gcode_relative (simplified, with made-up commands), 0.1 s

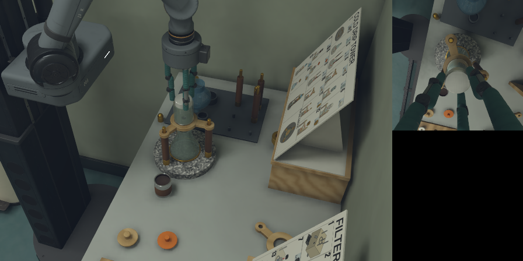R 405 59 1003, 0 0 -100, 48 88 0, 48. Camera 726 -842 1852, -21 67 -72, 95 30 0

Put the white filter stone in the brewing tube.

G91 G1 X0.0 Y0.0 Z0.0 A0.0 B0.0 C0.0 S60.0
